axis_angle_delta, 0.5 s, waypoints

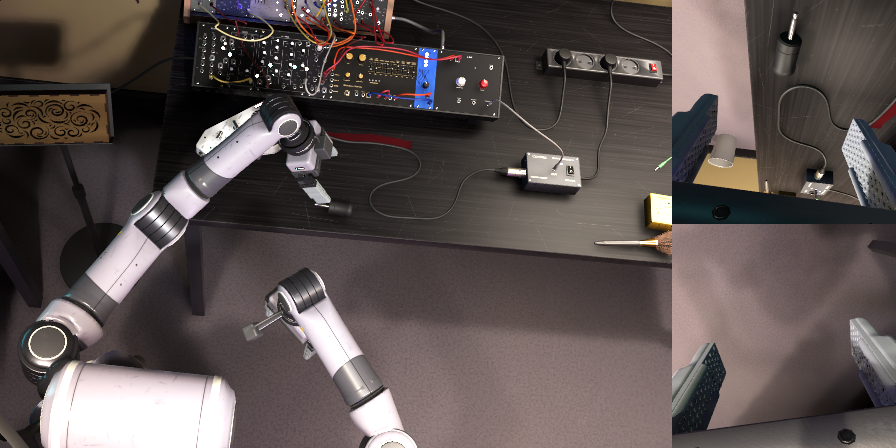R 401 45 870, 0 0 -100, 0 100 0, 94. L 651 235 896, 30 -37 -88, 76 64 0, 94. Camera 16 -229 2347, 36 23 -90, 73 -67 12

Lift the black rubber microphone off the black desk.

right position: 0.0 0.0 -7.0
left position: 0.1 -0.2 -7.4
